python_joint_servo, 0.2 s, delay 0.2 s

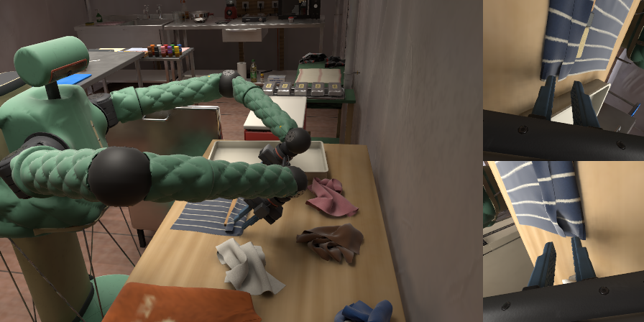R joints -66 143 51 97 143 -94 -42, 680 -211 50, -70 7 -71, 70 -7 -71, 22. L joints 96 27 -102 89 -48 106 -33, 707 62 49, -70 7 -71, -71 7 70, 22. Torso joints 508. Base. Camera 799 -1165 746, -10 88 -46, 99 9 -4
right.servo_j([-1.144, 2.488, 0.894, 1.692, 2.493, -1.646, -0.728])
right.gripper.move(0.022)
left.servo_j([1.681, 0.478, -1.787, 1.549, -0.837, 1.854, -0.576])
left.gripper.move(0.022)
torso.move(0.508)
base.move(0.000, 0.000, 0.000)

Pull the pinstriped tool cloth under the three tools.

right.servo_j([-1.146, 2.482, 0.890, 1.714, 2.488, -1.629, -0.720])
left.servo_j([1.684, 0.502, -1.787, 1.599, -0.879, 1.811, -0.567])
